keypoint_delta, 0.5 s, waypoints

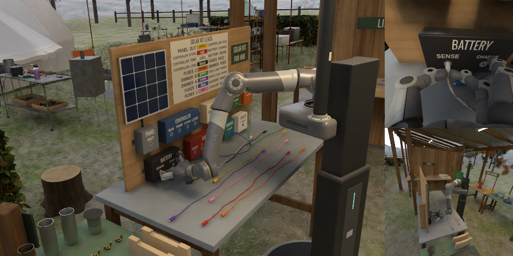R -163 794 1606, -73 31 60, 64 0 77, 1, tips 0 -14 158, 30 96 176, 0 10 160, -30 94 176. Base. Camera 851, -1 33 94, 100 4 0

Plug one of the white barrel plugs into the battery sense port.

R500500501503498504498498497t500498500i500499501m500501500r500500500 B501500499
